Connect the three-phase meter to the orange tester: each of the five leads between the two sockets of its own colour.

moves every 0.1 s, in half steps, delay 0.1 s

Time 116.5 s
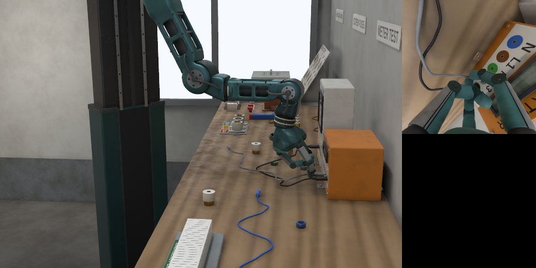C514 R577616609550587493586450488016t500530606i509505650m492505649e502549634

R520502497
R535500494
R547496491t500500501
R553496491
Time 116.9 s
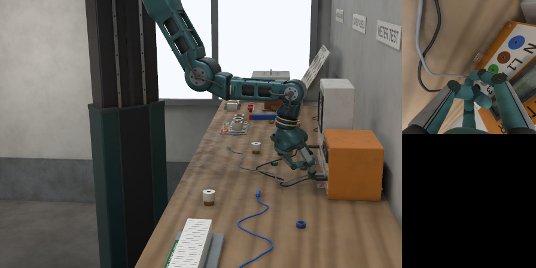C514 R577617609547588494587452488016t500530606i508505649m492504649e505548633

R556496490
R546500493
R512508498500500500500t500500499
hold
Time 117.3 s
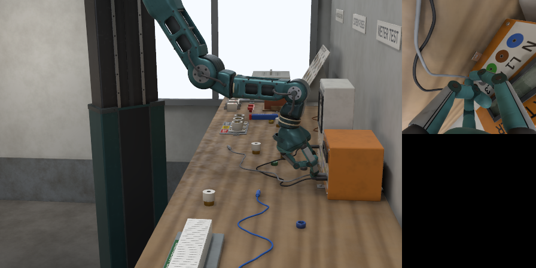C514 R579616609547588494587452488016t500530607i508505648m492504648e508546632

hold
R512506498500500500500
hold
R512506498
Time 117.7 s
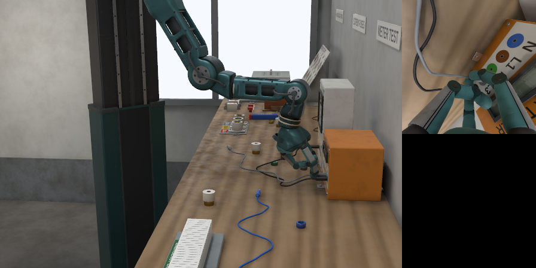C514 R579617609547588494587453488016t500530606i509505648m492505648e506547632

R510504497
R508502497
R507502499
R505500498
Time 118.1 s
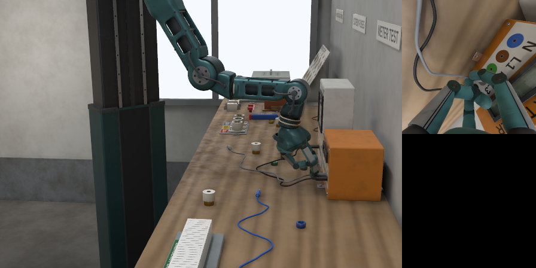C514 R579617609547588494587453488016t500530606i509505649m492505648e506547632

R504500500
R503500499
Ri492495494m509495494
Ri510506499m490506499
hold
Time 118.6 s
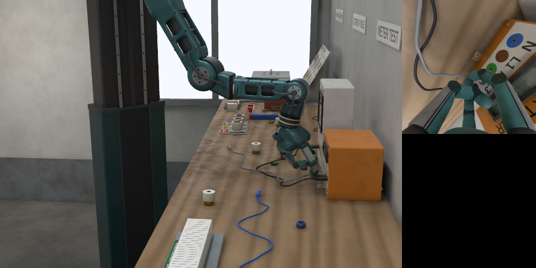C514 R578616609547588494587453488016t500530606i509505649m492505649e506547633

R504500500t500500501i510506498m490506498
Ri509505501m491505501
Ri503502504m496502504
Ri500500504m501500504
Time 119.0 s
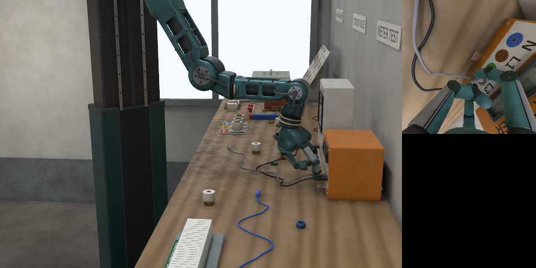C514 R579616609547588494587453488033t500530607i520511647m482511647e506547633

Ri498499503m507496503
Ri498499501m508496502
Rm503498503
Rm497501502
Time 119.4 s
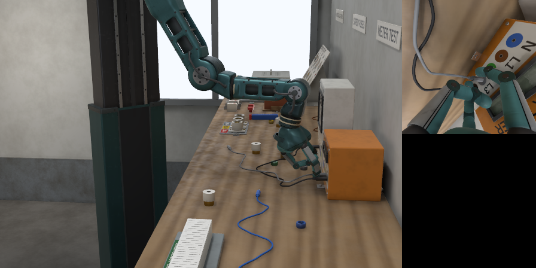C514 R579616609547588494587453488030t500530607i520512651m485508651e506547633

Ri499500501m495503500
Rm493504499
Rm491505499
R496484505499500497500m490506500
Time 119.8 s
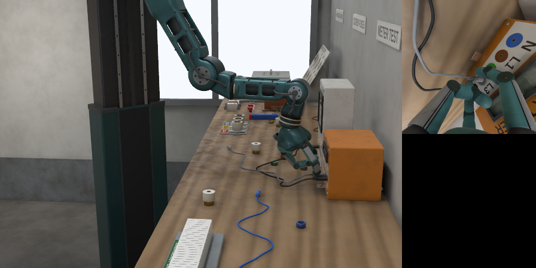C514 R579616609547588494587453488031t500530607i519511652m483510652e506547633

R493464512498500495500m490506501
R495454528497490490500m499501501
R499456547494478487500m505497501
R503462562494470487500m507496501
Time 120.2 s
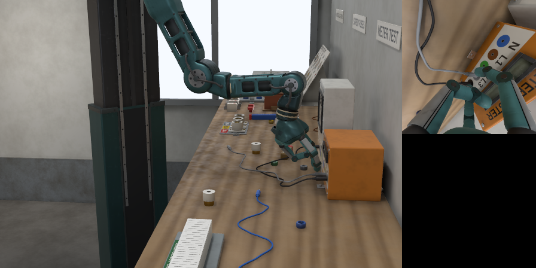C514 R578610612550586494586449491038t500530607i519511652m474515652e502550635

R509470570496466488500m505497500
R506478576497464490500
R499486579497464492500
R486494578498464495500
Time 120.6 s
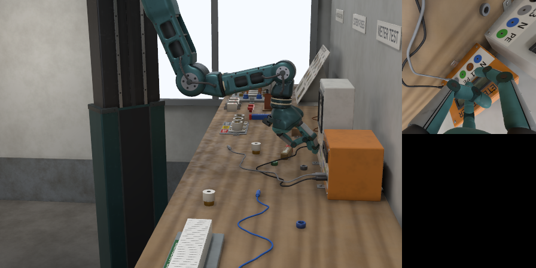C514 R579603628558581504580442513033t500530607i519511652m480511653e496552641

R474502576497464497500
R465508572498464499500
R461512571497464501500
R458514567497464501500
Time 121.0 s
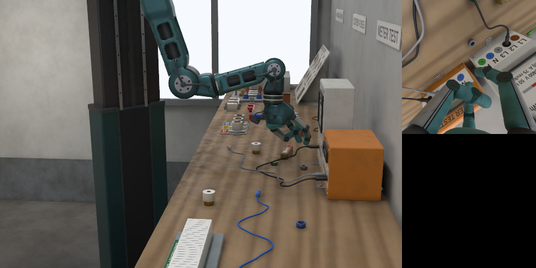C514 R574603645557580518572441536033t500530607i519511652m481511652e489555645

R456516567499464502500
R454516566499464504500
R454512568499464504500
R455506568499464502500
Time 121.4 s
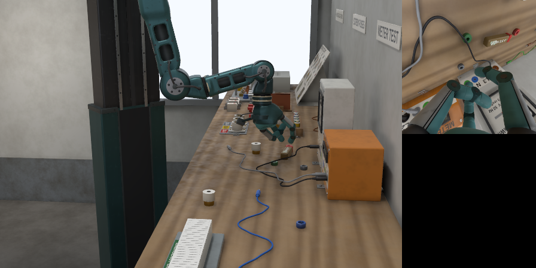C514 R564606660549581531560443555033t500530607i519511652m481511652e481556648

R457502571500464500500
R460496572500464500500
R461492571500464500500
R461492571501464498500
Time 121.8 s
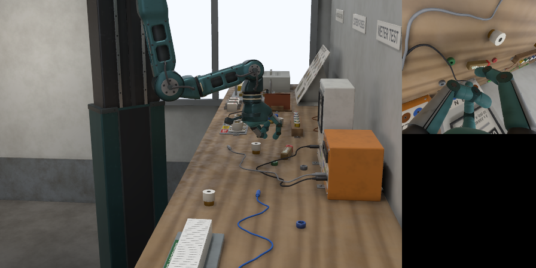C514 R554607676538582542544444570033t500530607i519511652m481511652e476557649

R459496570500464500500
R457502569499464502500
R456508567499466504500
R453514563495466507500
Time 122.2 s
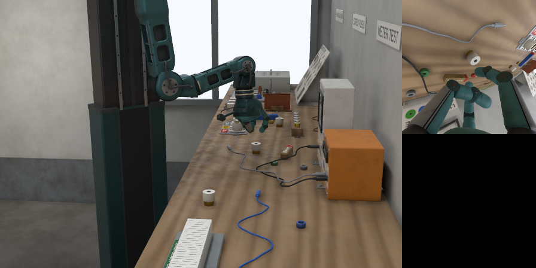C514 R545606692525583550523444580033t500530607i519511652m481511652e475557650

R455518559494466510500
R455522558496466511500
R454526557496466511500
R457524549495470507500
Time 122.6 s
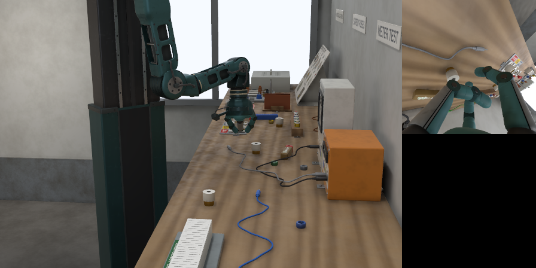C514 R534610705507586551505448586033t500530607i519511652m481511652e477557654

R465520540499476502500
R477514525502484501500
R488508514500490500500
hold
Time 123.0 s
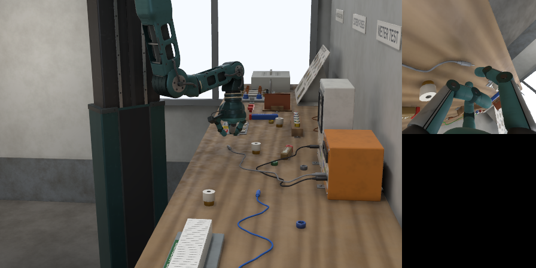C514 R526614714495587550490450586033t500530607i519511652m481511652e478556657

hold
R500500500
hold
hold
R500510500
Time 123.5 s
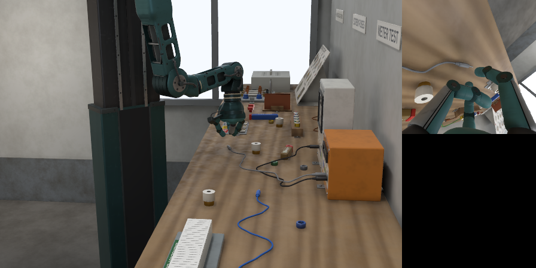C514 R526615715494587549489450586033t500530607i519511652m481511652e478556657

R501522498502498501500
R503530499
R504534500500498500500
R504534500500498500500
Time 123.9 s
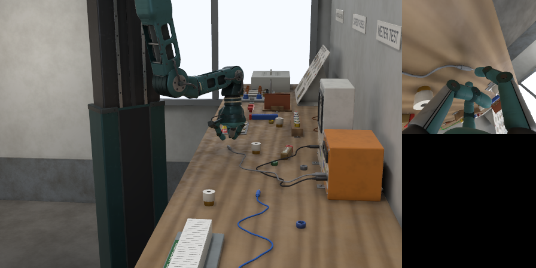C514 R526619714493586550488450586033t500530607i519511652m481511652e478556657

R500530500
R498522499
R500512500
R500506500
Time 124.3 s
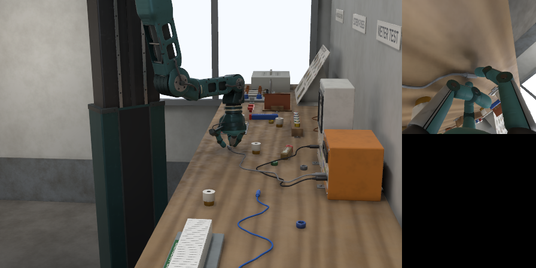C514 R526625715492586550487449585033t500530607i519511652m481511652e479556658

hold
hold
hold
hold
Ri486492497m514492497
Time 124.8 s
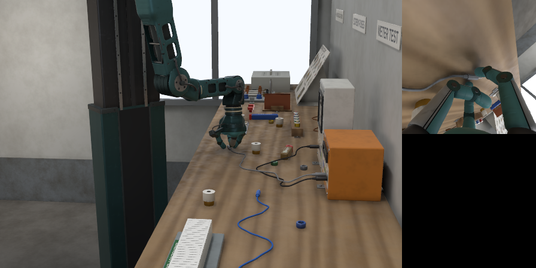C514 R526626715493586550487450585033t500530607i519511652m481511652e479556658

Ri480488488m520488488
Ri480488488m520488488
Ri481489486m519489486
Ri481489486m519489486
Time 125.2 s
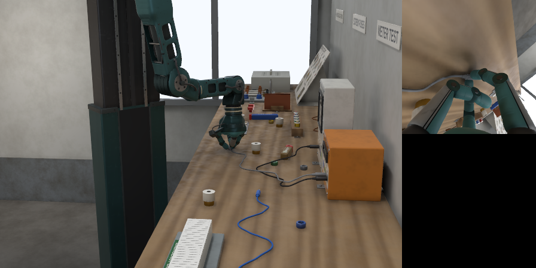C514 R526626715493586550487450585020t500530607i510506649m489506649e479556658

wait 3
Rt500500499
hold
hold
R500488500
R500476500
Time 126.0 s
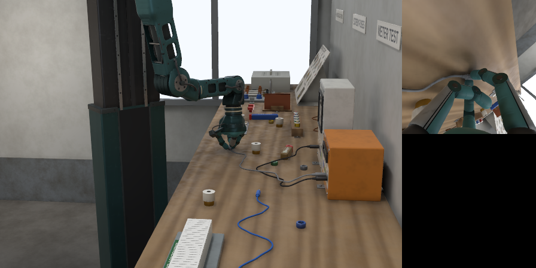C514 R526626715493586550487450585020t500530606i510506649m489506649e479556658

R500464500
R501456498
R500458500
R500468500
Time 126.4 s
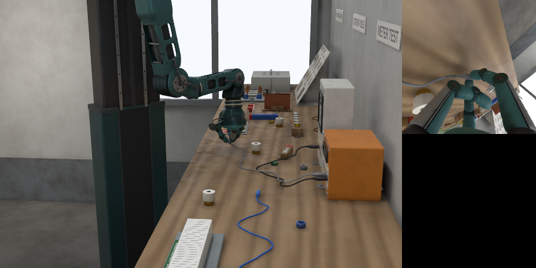C514 R526619714493586550487450585020t500530606i510506649m489506649e479556657

R500484500
hold
hold
R504492491500508500500
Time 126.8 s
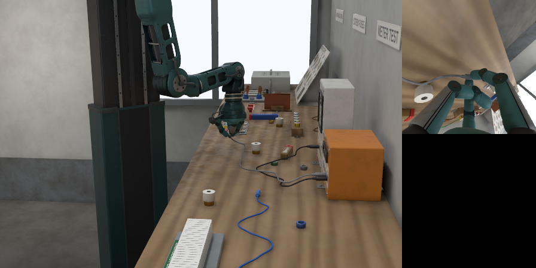C514 R526615714493586550487450586019t500530606i510506649m489506649e478556657

R506484479501518498500
R509478467504526495500
R510474459507530494500
R513476456508532490500
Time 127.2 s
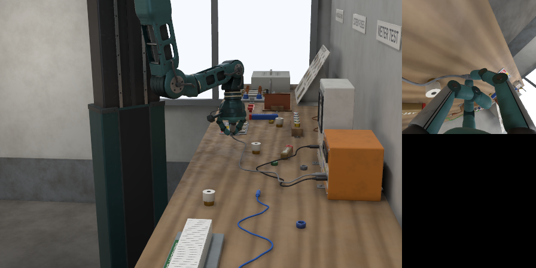C514 R528612710500586551497449586020t500530606i510506649m489506649e476557654

R514480458510532487500
R515482457509534488500
R518484455507534492500
R520490454506536496500
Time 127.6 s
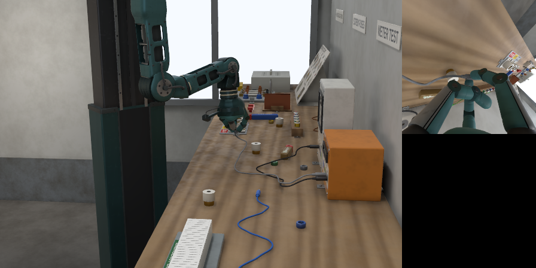C514 R531607701520581554513443581019t500530606i510506649m489506649e468558647

R523496453505536498500
R526502452504536500500
R527506453502536501500
R529510455501536503500
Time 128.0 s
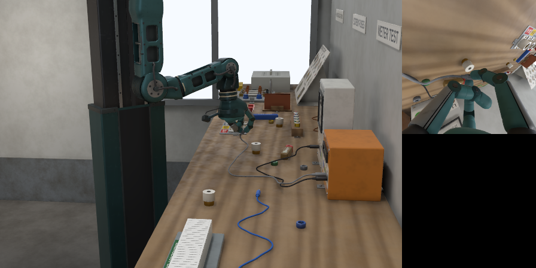C514 R536605692534579551531439573020t500530606i510506649m489506649e463558645

R530512458500536504500
R533508461503536503500
R538504464504536501500
R541500467503536499500
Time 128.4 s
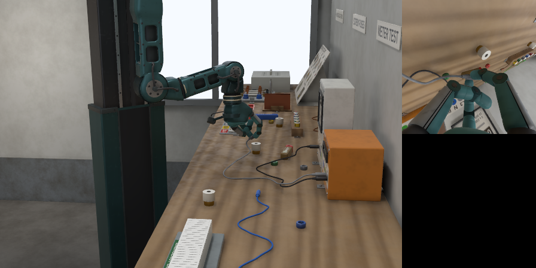C514 R544607681547579540553439559020t500530606i510506649m489506649e464558646

R543496472503536499500
R548492478504536500500
R550492483504536500500
R553496491504536501500
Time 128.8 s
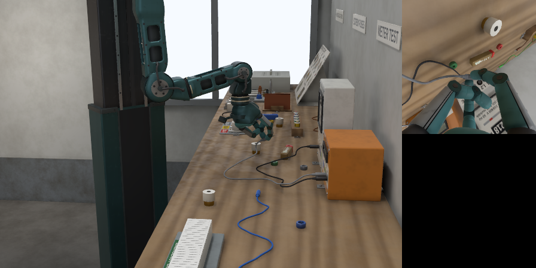C514 R554607674556578528566437541019t500530606i510506649m489506649e470558648

R554502494504536506500
R555506496504534510500
R554510500502534512500
R551514501501532513500
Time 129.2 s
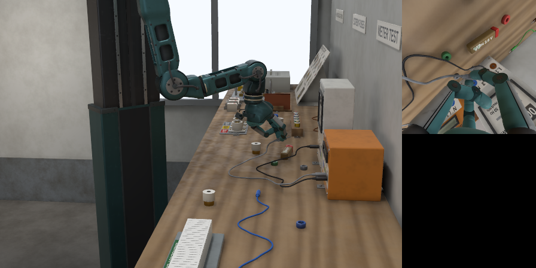C514 R566607672559579515577439519020t500530606i510506649m489506649e482556651

R551514503500532515500
R551516503498532516500
R548518504497530514500
R540520501499524508500
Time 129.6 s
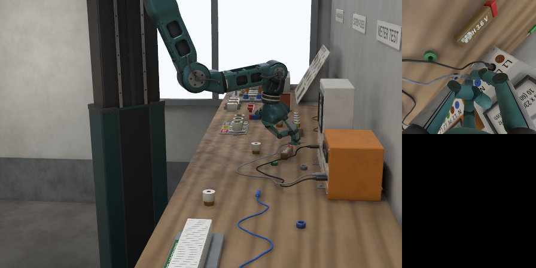C514 R577611672552586501586448499019t500530606i510506649m489506649e498551655

R533520498500516504500
R522516498
R513510499
hold
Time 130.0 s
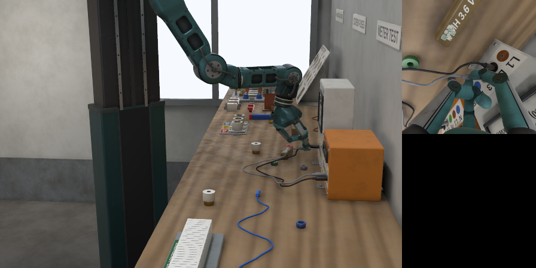C514 R584615672547588493587452488020t500530606i510506649m489506649e509546658

hold
hold
hold
hold
R502498501
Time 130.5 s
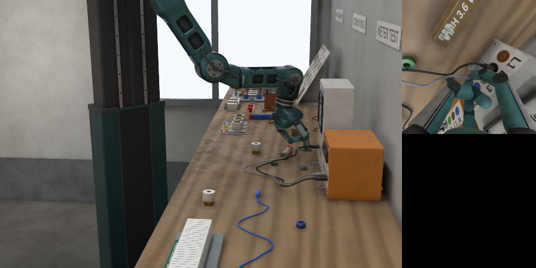C514 R585616672548588494587452488019t500530606i510506649m489506649e510545658

hold
R504498501
R506500500
R509500499
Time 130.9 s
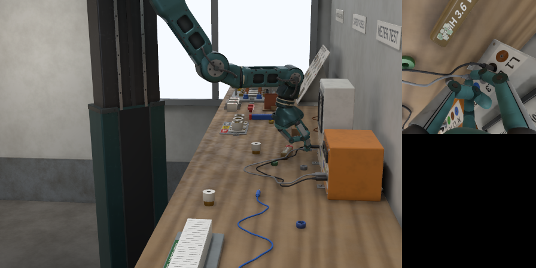C514 R586615672548588494587452488020t500530606i510506649m489506649e510545658

R510498497499502497500
R510498497
R509500499500500500500
R509500499
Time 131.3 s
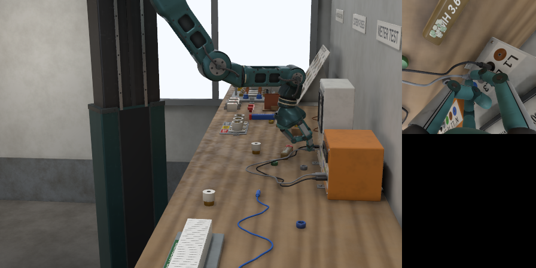C514 R588615672548587493586451488020t500530606i510506649m489506649e512544658

R509500499
R512498498
R514498497
hold
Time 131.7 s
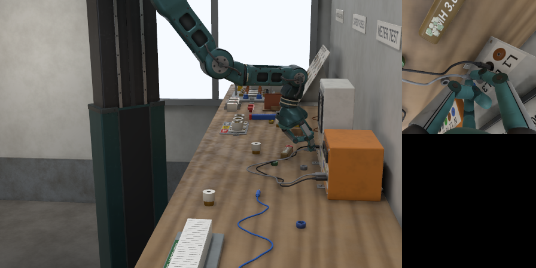C514 R589615672548588493587452488019t500530606i510506649m489506649e514543658

R509500499
hold
hold
Rt500500501i498499496m502499496
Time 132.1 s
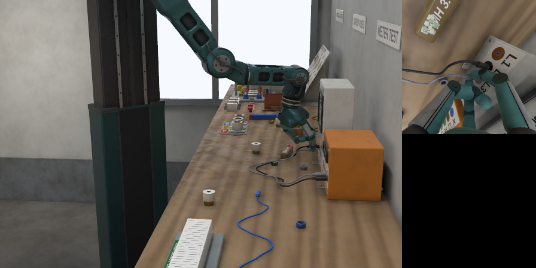C514 R590615671548588493587452488020t500530606i510506649m489506649e515542658

Ri510506498m490506498
hold
Ri512507500m488507500
Ri504502503m497502503
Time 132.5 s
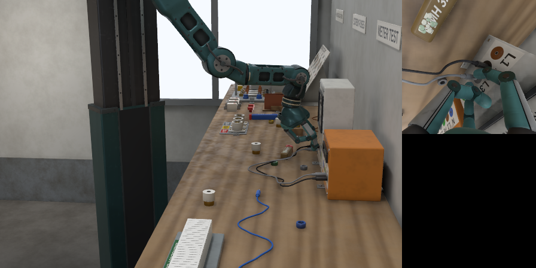C514 R590615671548587493587451488031t500530607i518510647m482511647e515542658

Rt500500499i498499504m502499504
Rt500499498i493496502m505497503
Ri491495502m504498502
Ri498499502
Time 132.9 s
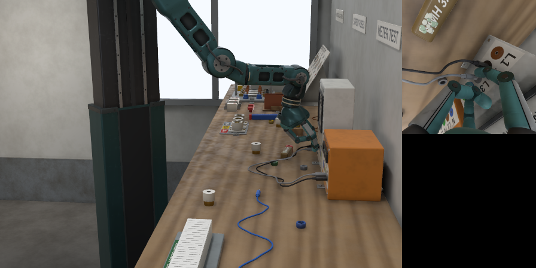C514 R590615671548587493587451488030t500529605i517510651m482511651e515542658

Rt500500501
hold
Ri502501500
R497500501m500500501
R487500501501500498500
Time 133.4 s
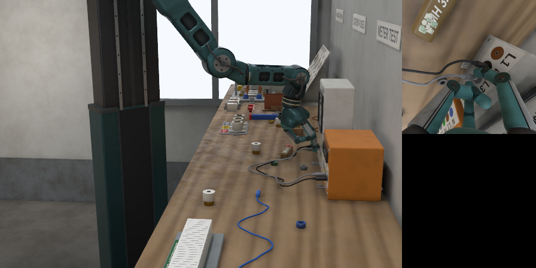C514 R590615671548587493587451488029t500529606i516509652m483510652e515542658

R475500503500498496500
R473502502
R480502503500500500500
R490502503
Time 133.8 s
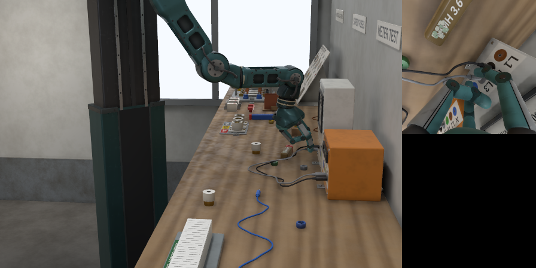C514 R586615672550586493586450489029t500529606i517510652m483510653e510546658

R497502501
hold
hold
hold
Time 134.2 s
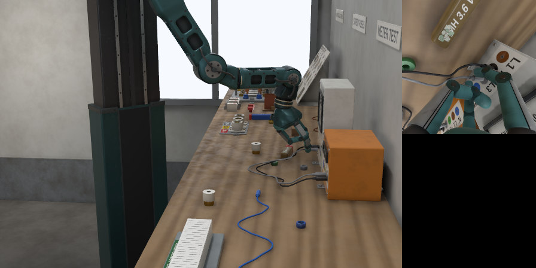C514 R585616672549587493586450488029t500529606i517510652m483510653e508546658

Ri491495500m509495499
Ri480488488m520488488
Ri480488488m520488488
Ri481489486m519489486
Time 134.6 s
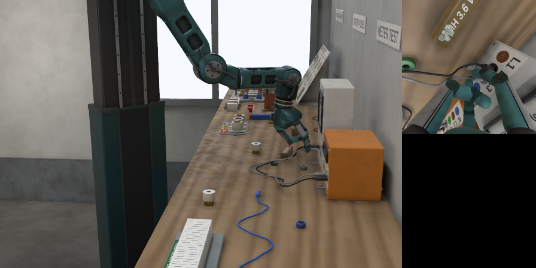C514 R585616672549587493586450488017t500529606i509505651m491505651e508546658

Ri481489485m519489485
hold
hold
Rt500500499
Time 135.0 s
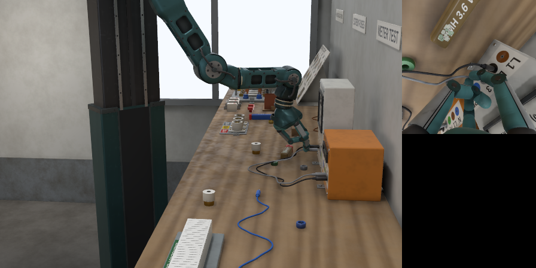C514 R585616672549587493586450488015t500529605i508505649m492505649e509546658

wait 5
R497498501
hold
hold
R507502499
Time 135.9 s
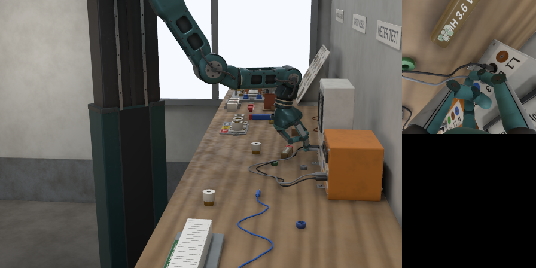C514 R585616672549587493586450488015t500529605i508505649m492505649e508546658

R519502497
R535498494
R546496493
R552496493
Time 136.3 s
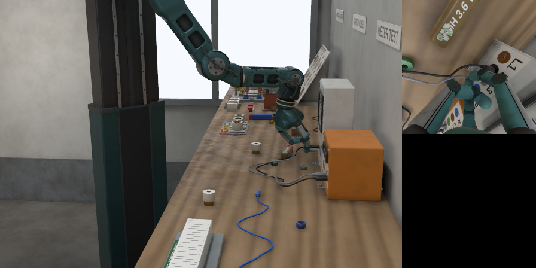C514 R586617672547588493587452489015t500529605i508504648m492504648e512544658

R556496494
R512508498499500502500t500500502
hold
hold
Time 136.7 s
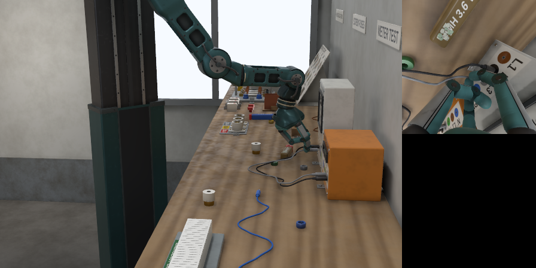C514 R586617672546589493588454489014t500529606i508504648m492504648e514543658

hold
hold
hold
R512506498
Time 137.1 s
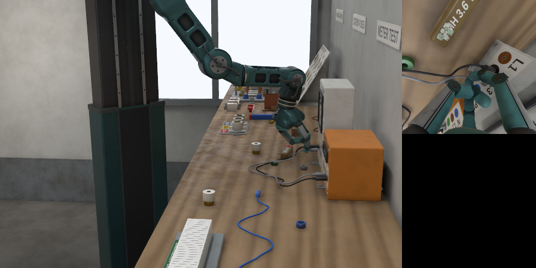C514 R586617672546589493588454489014t500529607i508504647m493504647e513543658

R509504499
R507502499
hold
R504502500
